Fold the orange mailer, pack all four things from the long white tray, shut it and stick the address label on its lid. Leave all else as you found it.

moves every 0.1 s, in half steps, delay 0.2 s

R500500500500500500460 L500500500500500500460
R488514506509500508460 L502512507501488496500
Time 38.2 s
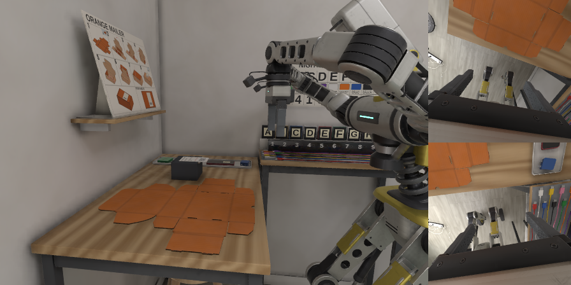C510 R558531511500600500502500600110e599488569 L539528439500600500502500600110e564483372

R468538510522500518470 L505532519504472488500
R449560505533500529500 L502550530507454482500
R441570491535496539500 L497558536508442478500
R452568458527496537500 L490558538509438479500
R473562419510498529500e426474427 L483554540511436480500
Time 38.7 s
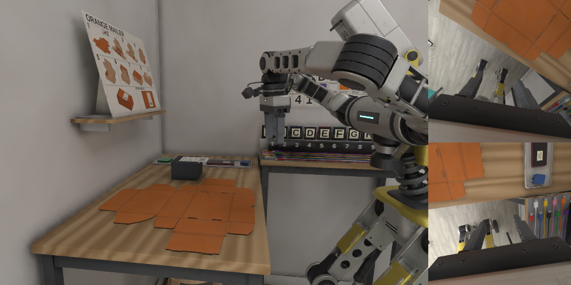C510 R550540512485597517503483598059e595487567 L540536443509600504477498597070e562486374

R500554395493502515500e428480421 L473552537511434483500
R525546386483508502500e434492426 L465548536513434484500
R545538387476514491500e443500428 L455546536514436486500
R557530389474516484500e452502433 L446544531516436487500
R568520393475520477500e459506436 L444540524516440490500
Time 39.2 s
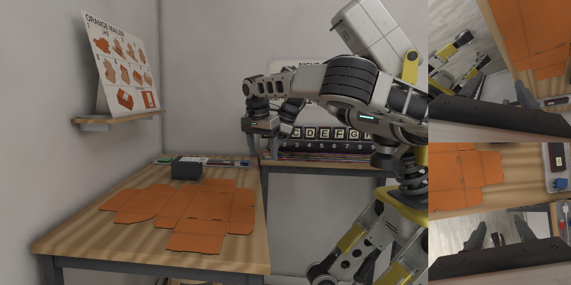C510 R549555489471594520509482598059e576482549 L533550454518596523426498567070e557495377

R579512396477522471500e464508440 L448534520515448491500
R579504409478520470500e472510446 L463522511509464495500
R572500424483518473500 L483508505504484498500
R550496451488512480500
R523498478
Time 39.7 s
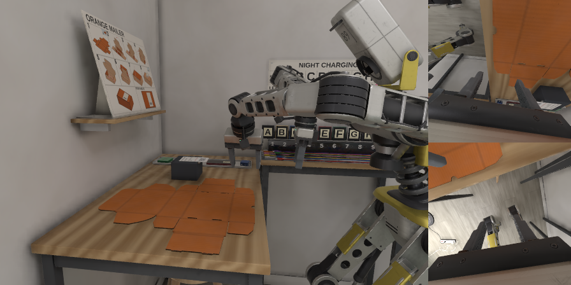C510 R567558463494600503524498597059e566483531 L521558459512591540404500528070e555502378

hold
hold
R500498500500502500500
B504500502
R500500500500500500500 B516500508
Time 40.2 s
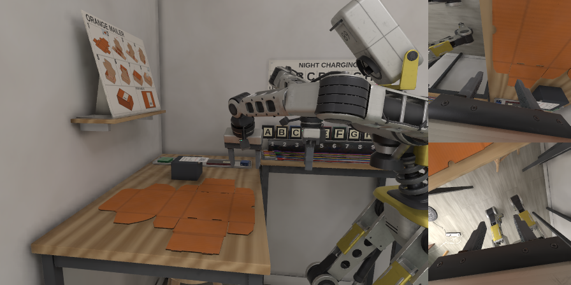C510 R572558459500600500527500596059e564485528 L521558459512591540404500528070e555502377

B532500515
B545501521
L496504499 B554501525
B558502527
B556501526
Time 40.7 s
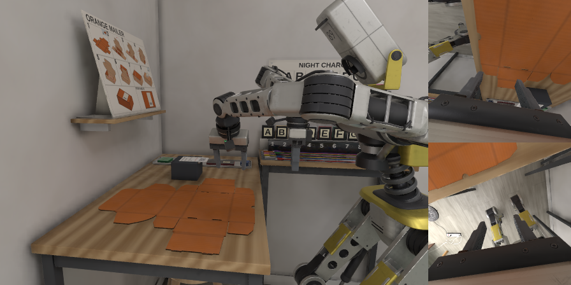C510 R557558455500600500523500597059e549485525 L506558453510591541403500523070e546502374

B549501523
B538501518
B523501512
hold
hold
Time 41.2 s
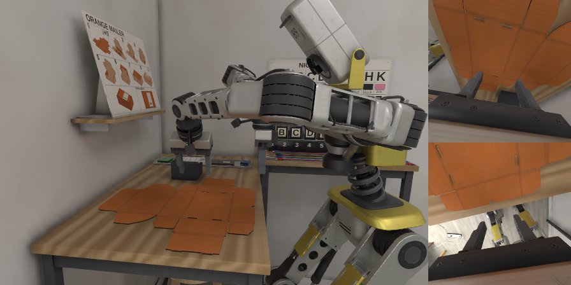C510 R531558448500600500515500599059e516485516 L480559441507591542401500515070e526503365

hold
hold
hold
hold
R503528500500502500500 L496524502506500499500
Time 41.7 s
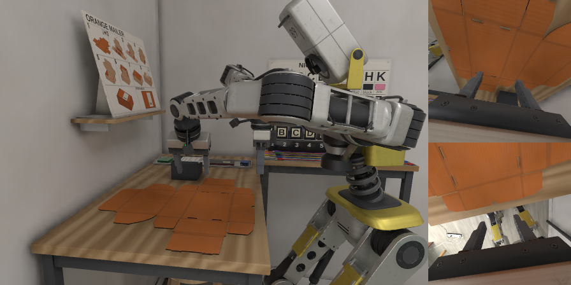C510 R531558447500600500515500599059e513485515 L480558441506591542401500515070e525503364

R504556498500504500500 L490550502513500497500
R505578497500506500500 L484572500518500497500
R505586497500508500500 L483578502520500498500
R507582498500508500500 L486578504517500498500
R504566498e489528476 L488572506513500497500
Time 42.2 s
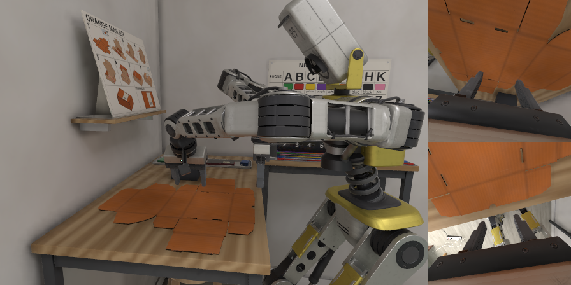C510 R531571447500600500518500598059e511489512 L478569441508586550401500515070e524510363

R503538500499502502500 L494560508
L498550506503498500500
L499540504
L499534504
R498500499 L500532503
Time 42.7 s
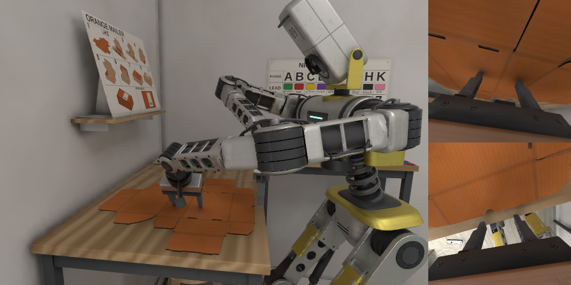C510 R532582447500600500521500598059e508496507 L476585443509582557401500514070e524524365

L500532503497500500500
hold
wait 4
R494500501
hold
hold
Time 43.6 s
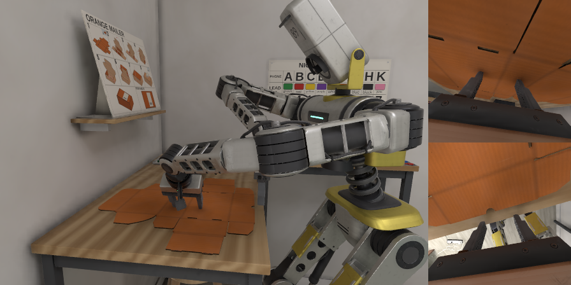C510 R533582446499600500521500598059e508496506 L476585443509581558401500514070e524525365

hold
R496512502
R493522502
R493528502
R493526502
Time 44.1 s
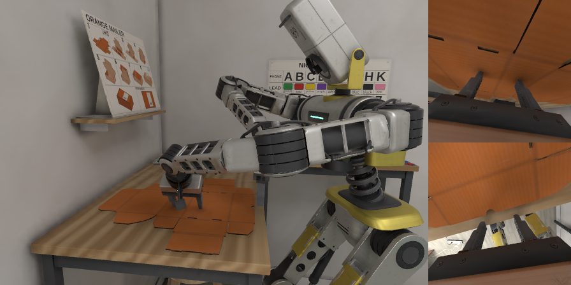C510 R532584447499600500521500598059e508496507 L476585443509581558401500514070e524525365

R492516501
R489506501
R483504502
R482504503
R485502503494502501500
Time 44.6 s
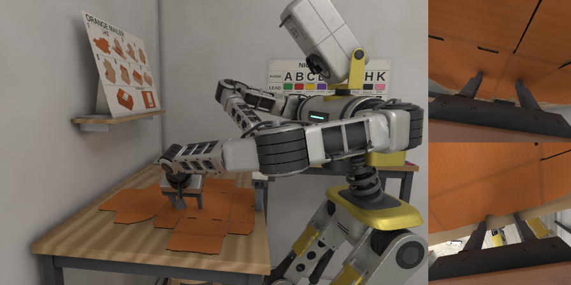C510 R531587447500600500521500598059e507499506 L476585443509581558401500514070e524525365

R485498503490502502500
R486496501489502504500
R487496500489500504500
R487496500492494504500
R487498500497488503500
